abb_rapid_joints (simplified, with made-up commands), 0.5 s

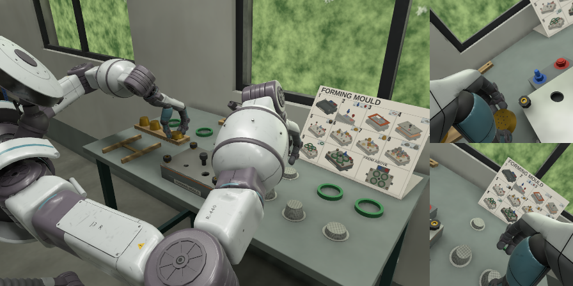R joints 142 79 -86 113 82 -74 30, 698 -428 1036, 0 0 -100, 100 8 0, 59, tips 21 18 153, 34 98 154, 9 98 154. L joints 134 40 -81 127 67 -100 91, 644 48 991, -1 -1 -100, -99 -14 1, 39, tips 21 -29 153, 34 -88 154, 9 -88 154. Torso joints 280. Base. Camera 37 -964 1511, 56 70 -44, 78 -63 -3
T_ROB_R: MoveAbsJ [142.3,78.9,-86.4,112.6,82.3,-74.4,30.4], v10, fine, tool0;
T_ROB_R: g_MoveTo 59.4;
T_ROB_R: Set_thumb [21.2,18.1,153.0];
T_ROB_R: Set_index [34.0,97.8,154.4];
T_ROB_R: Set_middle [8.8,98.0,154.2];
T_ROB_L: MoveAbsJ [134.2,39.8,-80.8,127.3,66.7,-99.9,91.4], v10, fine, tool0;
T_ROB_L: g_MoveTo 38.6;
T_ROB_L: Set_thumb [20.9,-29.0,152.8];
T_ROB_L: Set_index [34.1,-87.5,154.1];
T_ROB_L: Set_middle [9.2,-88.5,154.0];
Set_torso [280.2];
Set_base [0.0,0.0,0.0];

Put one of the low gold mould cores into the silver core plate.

T_ROB_R: MoveAbsJ [142.4,78.8,-86.4,112.6,82.3,-74.5,30.5], v10, fine, tool0;
T_ROB_R: Set_thumb [21.8,18.1,152.9];
T_ROB_R: Set_index [34.0,97.9,154.4];
T_ROB_L: MoveAbsJ [145.3,21.8,-92.3,123.8,75.4,-101.3,116.8], v300, fine, tool0;
T_ROB_L: g_MoveTo 23.6;
T_ROB_L: Set_thumb [24.5,-63.9,141.7];
T_ROB_L: Set_index [31.6,-69.4,149.3];
T_ROB_L: Set_middle [8.6,-70.8,147.9];
